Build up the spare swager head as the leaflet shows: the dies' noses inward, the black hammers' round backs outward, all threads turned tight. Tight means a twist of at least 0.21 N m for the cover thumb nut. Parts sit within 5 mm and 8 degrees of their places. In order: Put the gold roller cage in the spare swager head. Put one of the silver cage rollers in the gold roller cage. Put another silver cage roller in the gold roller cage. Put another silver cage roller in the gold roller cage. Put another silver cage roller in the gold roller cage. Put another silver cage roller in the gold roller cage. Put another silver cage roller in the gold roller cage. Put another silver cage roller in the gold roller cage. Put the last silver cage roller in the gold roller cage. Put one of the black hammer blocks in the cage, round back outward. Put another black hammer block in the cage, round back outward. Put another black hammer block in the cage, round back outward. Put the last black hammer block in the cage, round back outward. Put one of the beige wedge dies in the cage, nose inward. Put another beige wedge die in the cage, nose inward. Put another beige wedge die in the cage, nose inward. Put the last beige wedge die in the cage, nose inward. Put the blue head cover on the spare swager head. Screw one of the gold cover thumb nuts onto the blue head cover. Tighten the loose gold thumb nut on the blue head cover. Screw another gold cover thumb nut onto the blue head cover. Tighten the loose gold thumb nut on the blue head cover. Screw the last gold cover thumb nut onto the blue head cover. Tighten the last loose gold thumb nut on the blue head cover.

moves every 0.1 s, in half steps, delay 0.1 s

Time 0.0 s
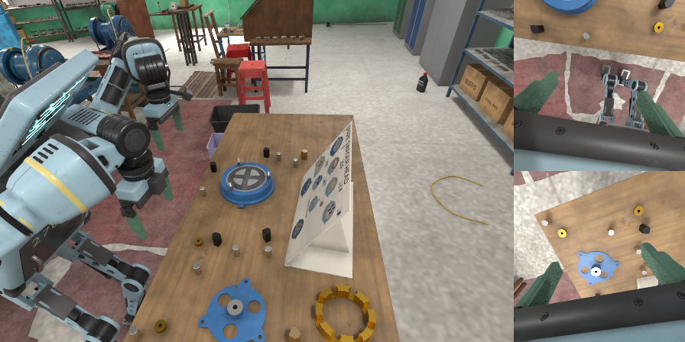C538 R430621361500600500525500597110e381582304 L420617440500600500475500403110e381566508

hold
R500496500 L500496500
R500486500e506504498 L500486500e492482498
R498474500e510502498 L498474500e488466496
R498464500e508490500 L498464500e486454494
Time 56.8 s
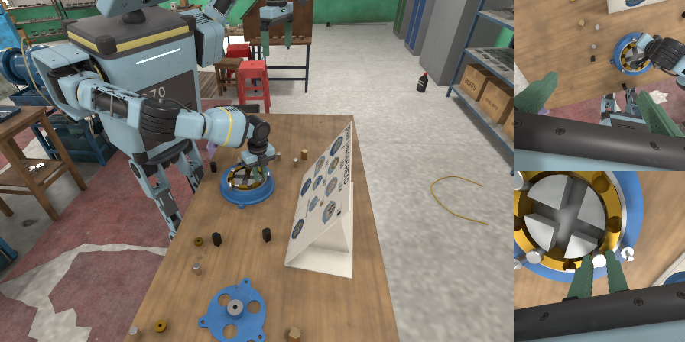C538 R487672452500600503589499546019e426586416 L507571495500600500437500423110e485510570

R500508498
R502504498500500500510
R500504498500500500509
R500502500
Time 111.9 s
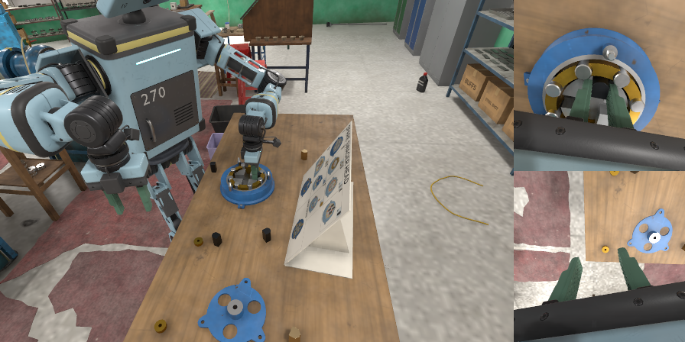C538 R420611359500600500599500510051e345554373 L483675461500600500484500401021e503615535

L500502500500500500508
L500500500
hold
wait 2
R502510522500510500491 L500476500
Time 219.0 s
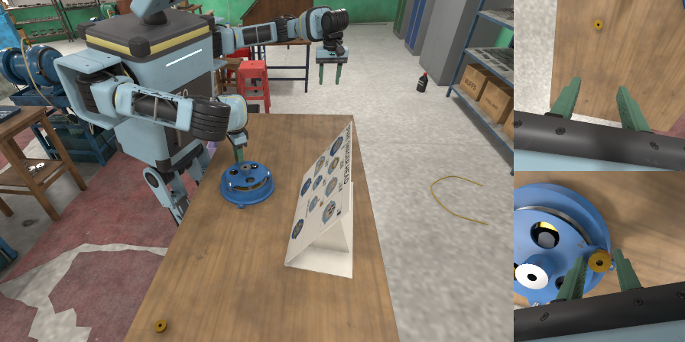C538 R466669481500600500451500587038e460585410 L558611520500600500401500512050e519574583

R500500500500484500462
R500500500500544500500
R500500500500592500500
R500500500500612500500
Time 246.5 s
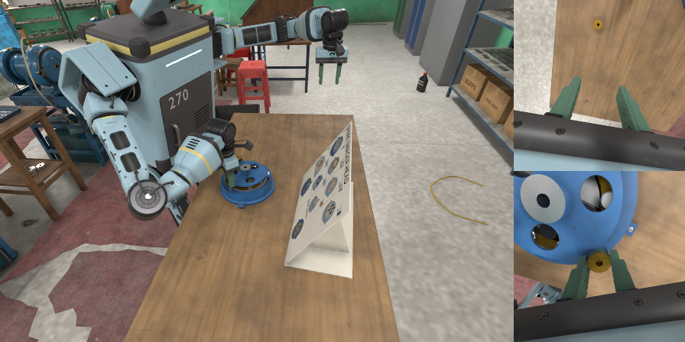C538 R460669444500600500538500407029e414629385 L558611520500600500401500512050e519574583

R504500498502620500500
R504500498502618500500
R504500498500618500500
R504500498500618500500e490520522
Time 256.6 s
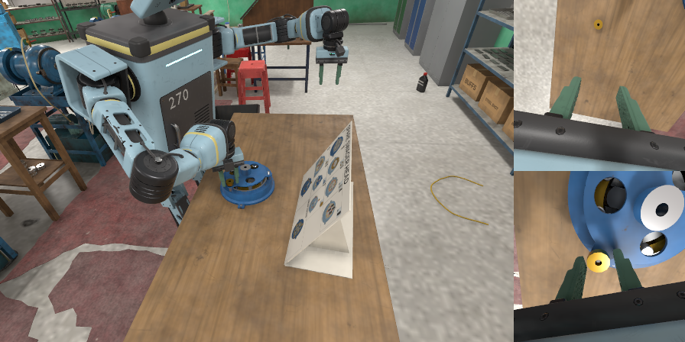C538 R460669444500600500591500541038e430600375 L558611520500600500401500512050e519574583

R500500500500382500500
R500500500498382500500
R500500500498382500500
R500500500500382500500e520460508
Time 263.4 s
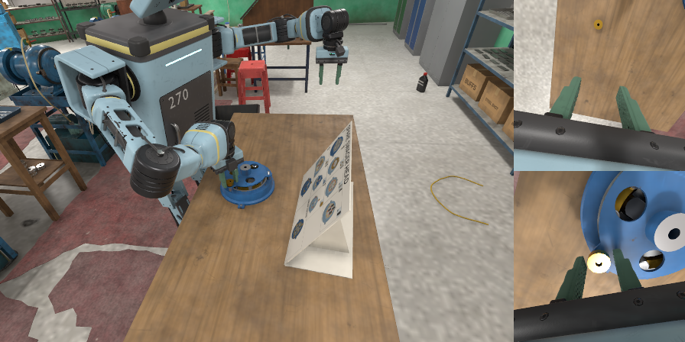C538 R460669444500600500574499567038e432597375 L558611520500600500401500512050e519574583

R500500500500386500500
R500500500498386500500
R500500500498386500500
R500500500500388500500
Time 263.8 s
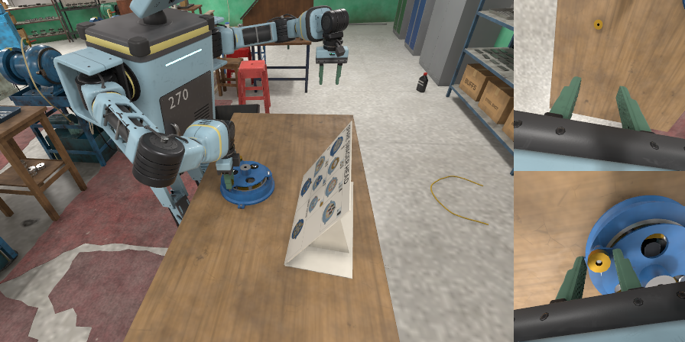C538 R460669444500600500497500600038e435590376 L558611520500600500401500512050e519574583

R500500500500418500500
R500500500500464500462
R500500500500522500500
R500500498500576500500
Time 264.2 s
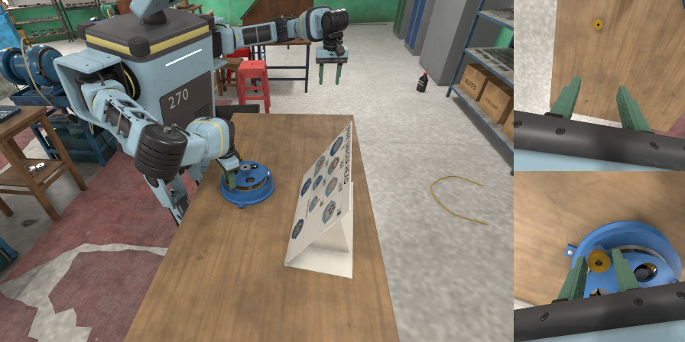C538 R460669444500600500453500588029e438585377 L558611520500600500401500512050e519574583

R500500500500608500500
R500500500500618500500e486530494
R500498500502618500500
R500498500502616500500
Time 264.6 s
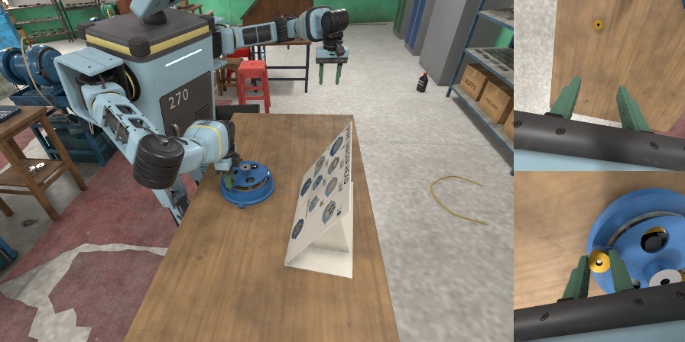C538 R460669444500600500530500595027e435591376 L558611520500600500401500512050e519574583

R500498502502616500500
R500498502502618500500
R500498502502618500500
R502498502502616500500
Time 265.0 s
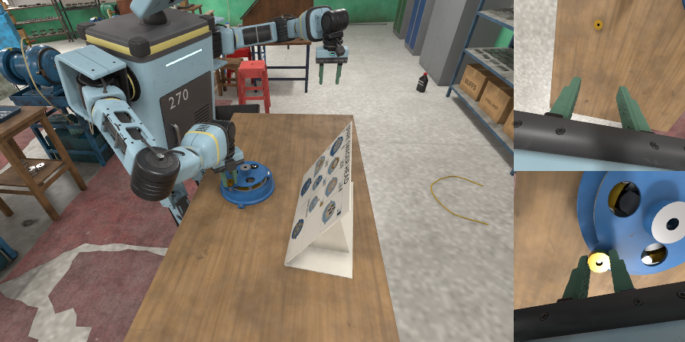C538 R460669444500600499592500538027e431599375 L558611520500600500401500512050e519574583

R502498502502616500500e482530500
R502498502502618498500
R502498502502618498500
R502498502502616498500
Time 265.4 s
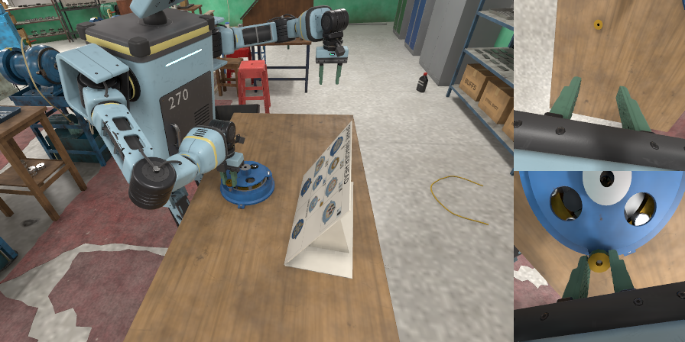C538 R460669444500600499588500453027e427606376 L558611520500600500401500512050e519574583

R502498502502616498500
R504498502502616498500
R504498500502616498500
R504498500500616498500e480532512
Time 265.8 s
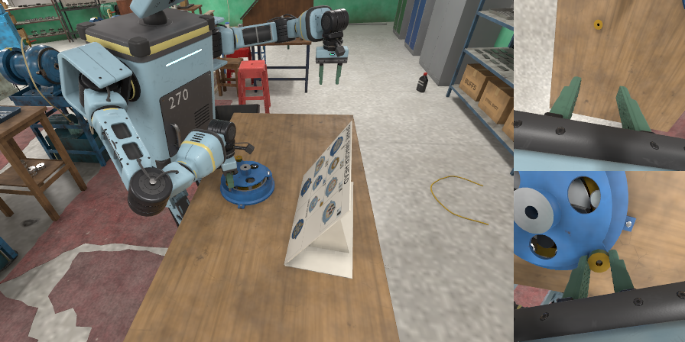C538 R459669444499600500521500402027e422615378 L558611520500600500401500512050e519574583

R504498500500618498500
R504498500500616498500
R504498500500618498500
R504498500500616500500
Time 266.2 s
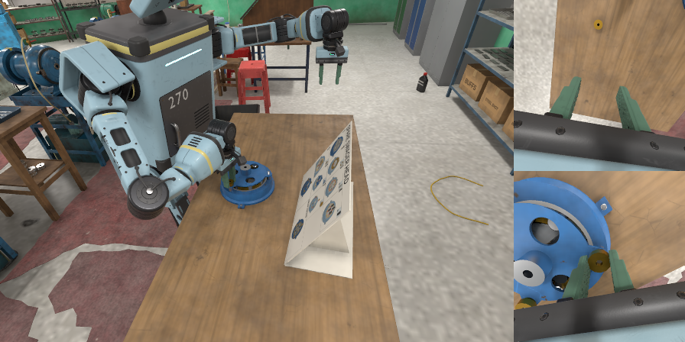C538 R459669444499600500438499421027e417623381 L558611520500600500401500512050e519574583

R504498498500616500500
R504498498500618500500e480536524
R502498498500616500500
R502498498500616500500
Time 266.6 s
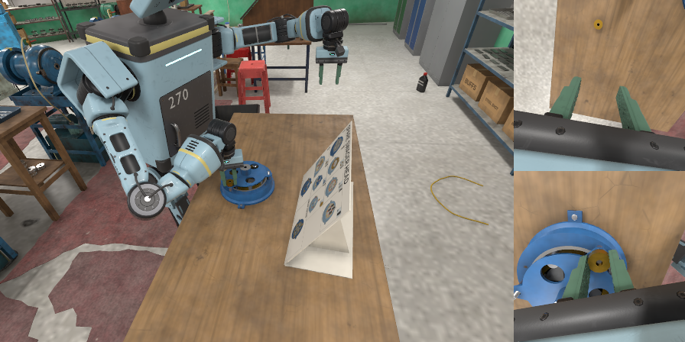C538 R460669444500600500400500497027e412632387 L558611520500600500401500512050e519574583

R502498498500588500500
R502498498500540500500
hold
hold
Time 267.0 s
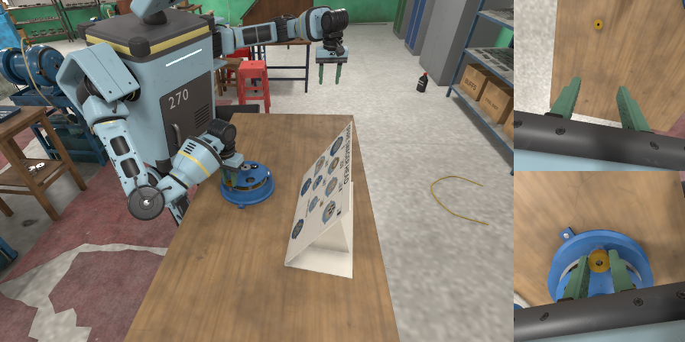C538 R460669444500600500411500546027e409638392 L558611520500600500401500512050e519574583

R500500500500500500500
hold
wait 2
R502498498500452500511
R502498498500408500500e532450454
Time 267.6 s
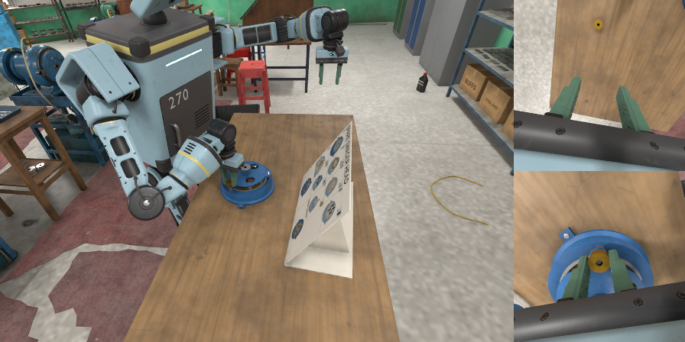C538 R460669444500600500412500547027e409638393 L558611520500600500401500512050e519574583

R500498500500394500500e543428442
R500500500500394500500e540430450
R500500500500394500500
R498500500500394500500
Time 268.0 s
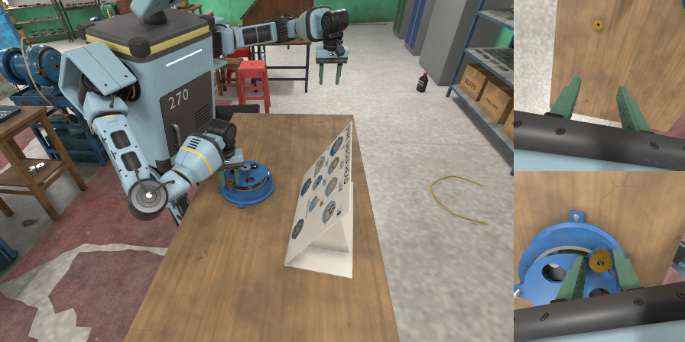C538 R460669444500600500403500475038e417625383 L558611520500600500401500512050e519574583

R498500500500394500500
R500498500500392500500
R502498500500394500500
R500500500500394500500e522460486
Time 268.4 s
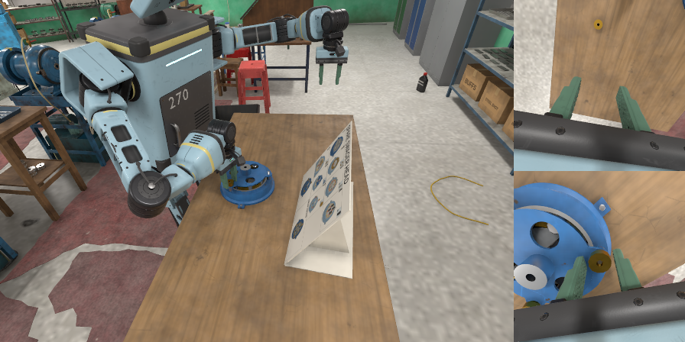C538 R460669444500600499451500413038e421617379 L558611520500600500401500512050e519574583

R500500500500394500500
R500500500500394500500
R500500500500396500500e510478494
R500500500500398500500
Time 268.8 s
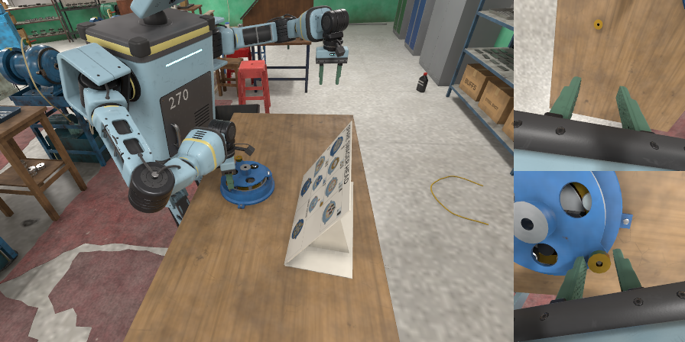C538 R460669444500600500528500404038e425610376 L558611520500600500401500512050e519574583

R500500500500398500500
R500500500500394500500
R500498500500394500500
R500498500500394500500
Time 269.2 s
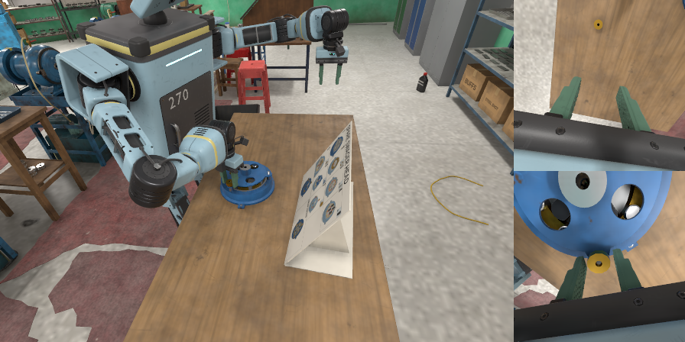C538 R460669444500600500588500452038e428604375 L558611520500600500401500512050e519574583

R500500500500394500500
R500500500500400500500
R500500500500434500500
R500500500500480500462
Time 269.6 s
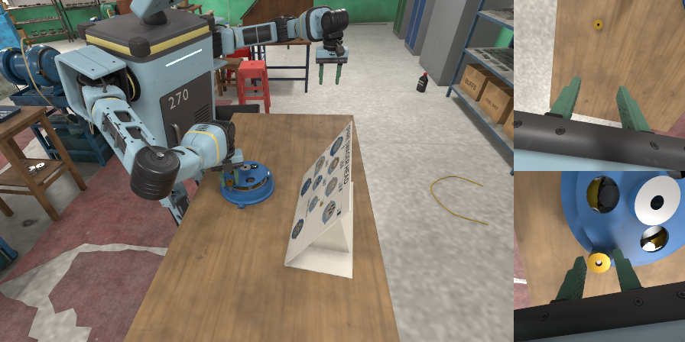C538 R460669444500600500596500528038e431597375 L558611520500600500401500512050e519574583

R500500500500534500500
R500500500500576500500e490518500
R502500500500596500500
R502500500500602500500
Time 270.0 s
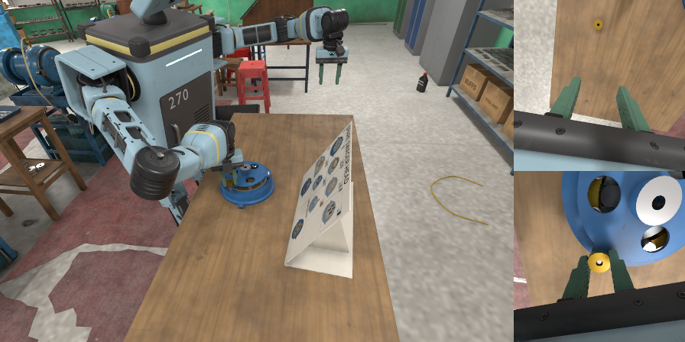C538 R460669444500600500599500511027e431599375 L558611520500600500401500512050e519574583

R502500500502602500500
R502500500502600500500
R502500500500600500500
R502500500500600500500e486528504
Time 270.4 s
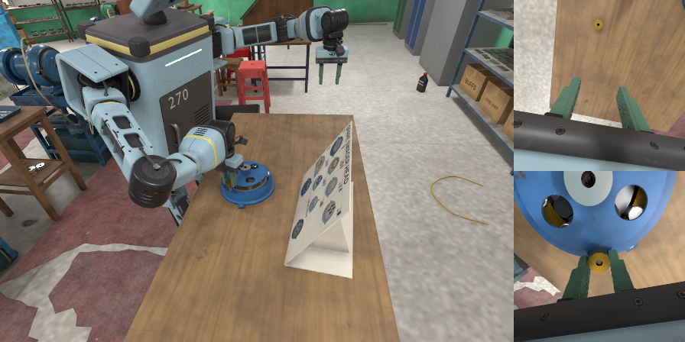C538 R460669444500600500580500440027e427606376 L558611520500600500401500512050e519574583

R502498500502600500500
R502498500502602500500
R502498500502602500500
R502498500502598500500
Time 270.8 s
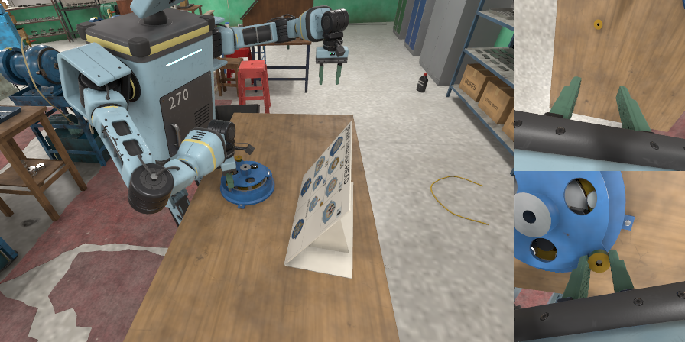C538 R460669444500600499517500401027e424613377 L558611520500600500401500512050e519574583

R502498500502582500500
R502498500502564500500
R502498500502556500500e492512504
R502498500502554500500
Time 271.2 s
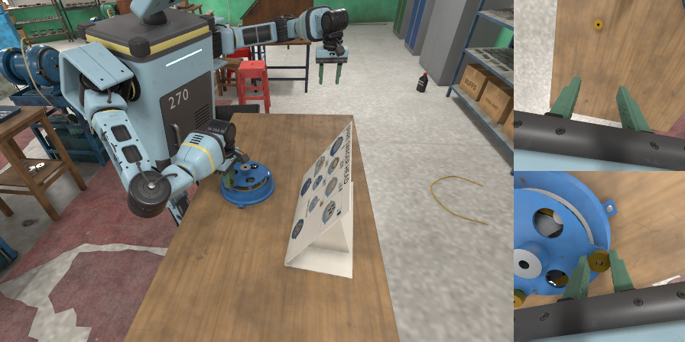C538 R460669444500600499456499410027e420619379 L558611520500600500401500512050e519574583

R502498500500552500500
R502498500500552500500
R500500500500484500500
R500500500500464500500
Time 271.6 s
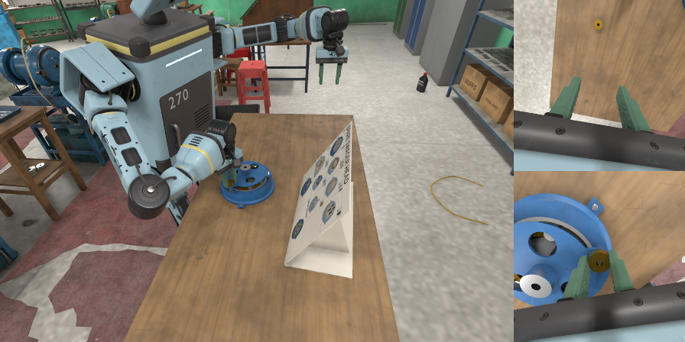C538 R460669444499600500426499433027e418622381 L558611520500600500401500512050e519574583

hold
hold
hold
R502500500500512500500
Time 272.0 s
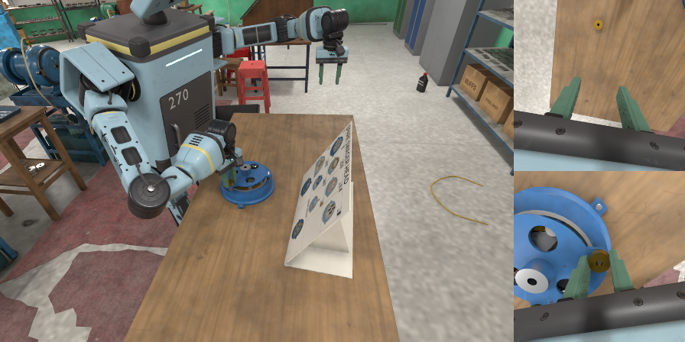C538 R460669444499600500436499423027e419621380 L558611520500600500401500512050e519574583

R502500500500524498500
R502500500500520498500
hold
hold
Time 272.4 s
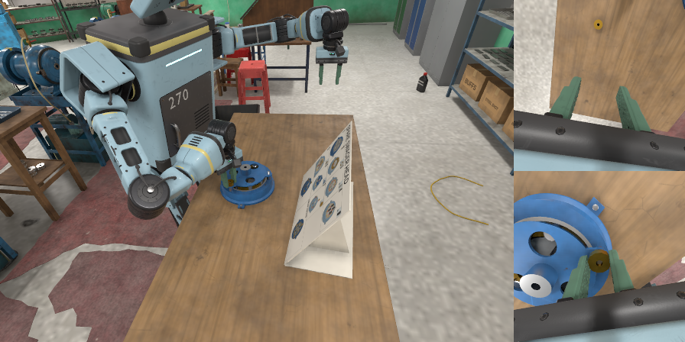C538 R460669444500600499429499430027e419622380 L558611520500600500401500512050e519574583

R502500500502504500511 L502524494500488500496
R502496500 L504550486500476500500
R500476498500502500500 L504582478500466500500
R500452490 L506600472500458500500
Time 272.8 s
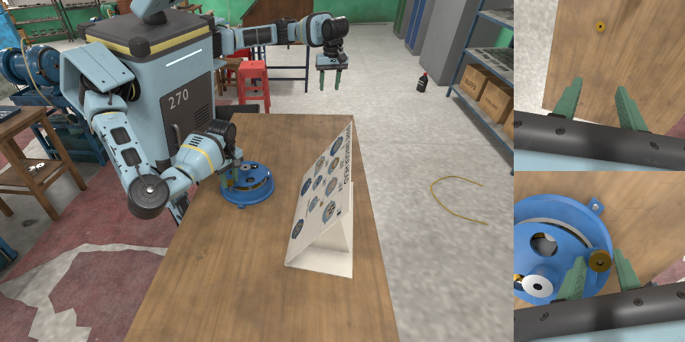C538 R460669444499600500428500431038e418622380 L558619518500600500400500500046e519576582

R504436460e504444460 L506612468500456500500
R505428426500502500512e485420438 L506612466500456500500
R507428402500504500500 L506612466500454500500
R505436390500504500500 L504614468500454498500
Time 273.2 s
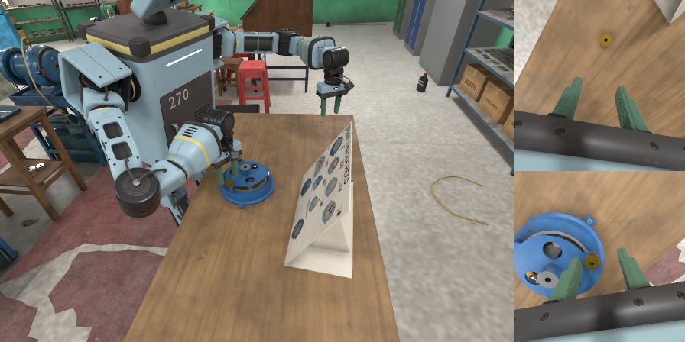C538 R461654433500600500427500431050e418611373 L559643511499600500406500467046e520585577

R505440386 L504612470498456498500e502544466
R507440386500502502500 L506610470498456500500e502542460
R509440386500504502500 L506600472500454500500
R509442388 L504586476500456498500
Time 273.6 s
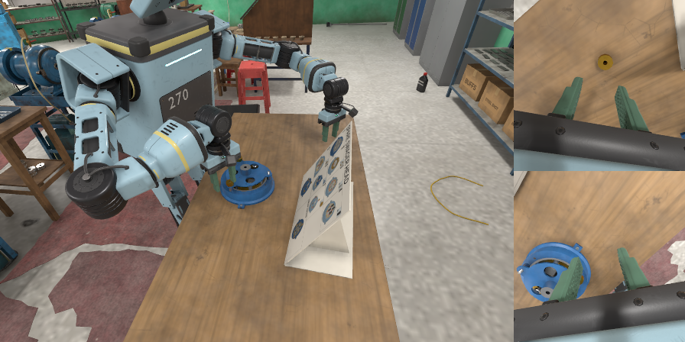C538 R462641408500600500425500433050e405598361 L560668505499600500422499437046e521595569

R509438386498502500500 L504562484500464498500
R507440388498504500500 L502540490500476500500
R507440388500504500500 L500520494500488500500
R507440388
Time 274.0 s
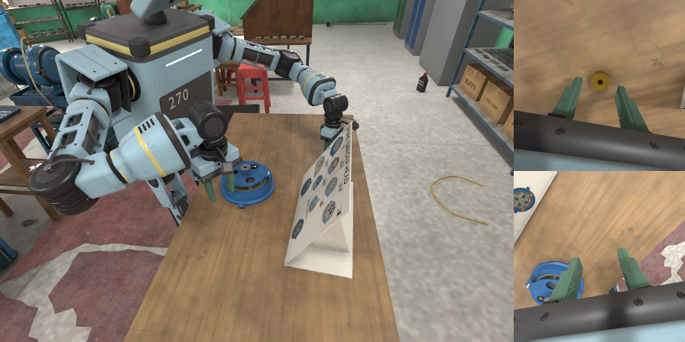C538 R464627384500600500424500435050e395589357 L561680502499600500440500420046e520603562

R507442390500502500500
R507446398498504500500
R507454414e498462496
R505466436498502500500e500462496
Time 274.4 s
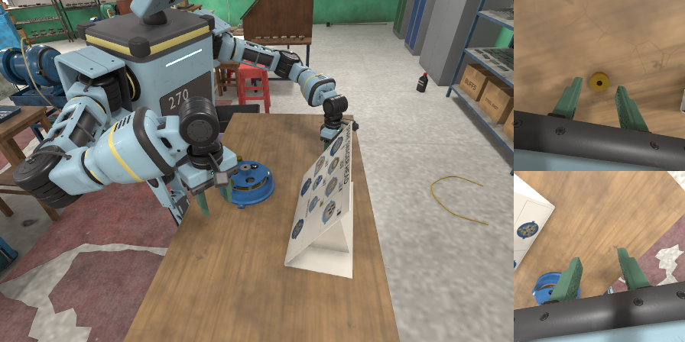C538 R465615360500600501422500437050e392583355 L561680501500600500440500420046e520603562

R502482466
R500496490
hold
hold
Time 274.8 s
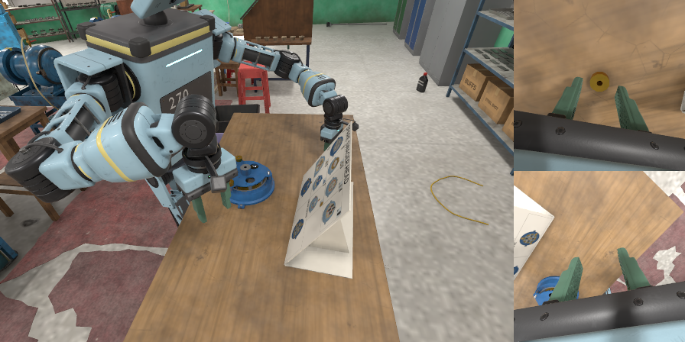C538 R465611354500600500422500437050e392578355 L561680501500600500440500420046e520603562

L500522500498498500500
L498542500
L498538500
L500518500500500498500
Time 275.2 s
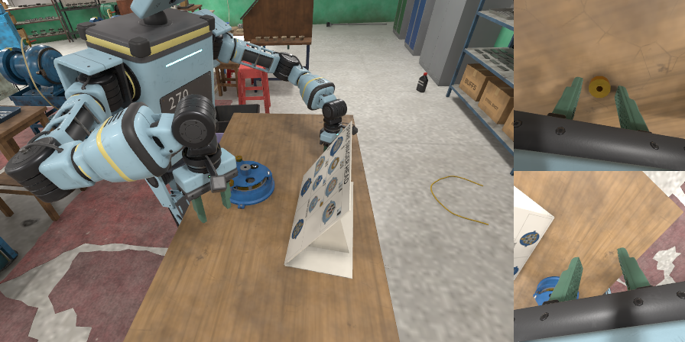C538 R465612354500600500422500437050e392578355 L560686502499600500440499420046e519605561

L500506500
hold
hold
L500500500500500500460
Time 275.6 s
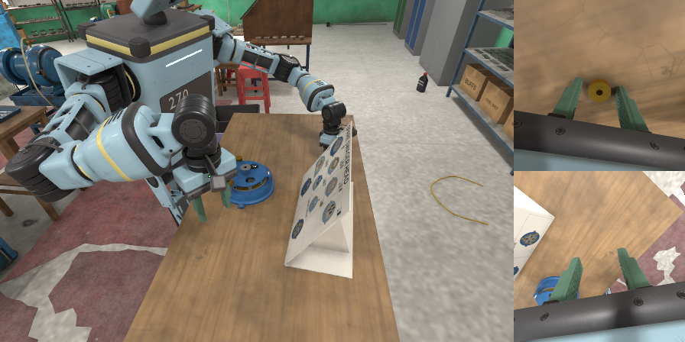C538 R465611354500600500422500437050e392578355 L561687502500600500440500420046e519606560

L500500500500500500460
L500500500500500500462
hold
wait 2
L500482500
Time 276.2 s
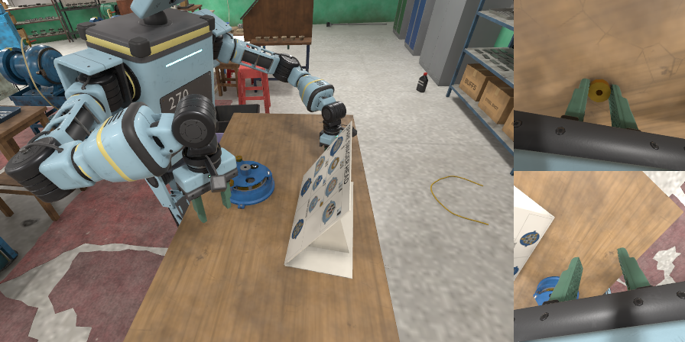C538 R465611354500600500422500437050e392578355 L561687501500600500440500420028e519606560

L500460500
L502430502
L498408500e510456522
L484396490500490500500e510452520
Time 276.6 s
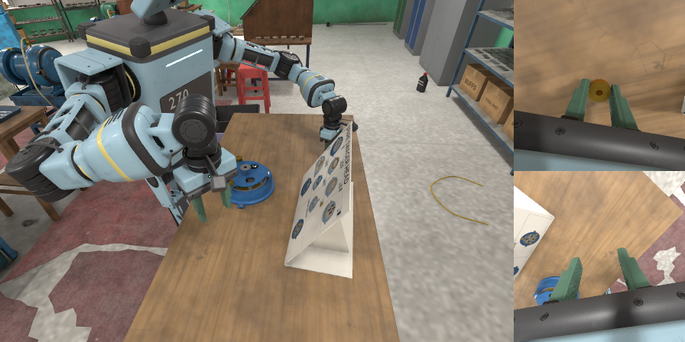C538 R465611354500600500422500437050e392578355 L561679502501600500441500420028e520603563

L466402478500478500500e508462514
L436438461502464502500
L407472441500454502500
L393492431500450500500
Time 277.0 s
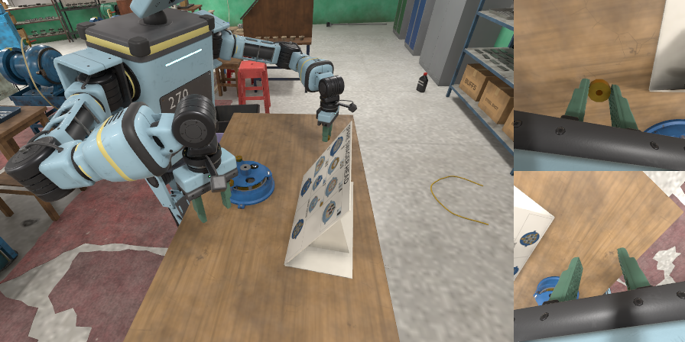C538 R465612354500600500422500437050e392578355 L553659497501600500454500411028e521595566

L393498431500448500500
L393500431500448500500
L395502433500450500500e499524442
L393500431500448500500e497524434
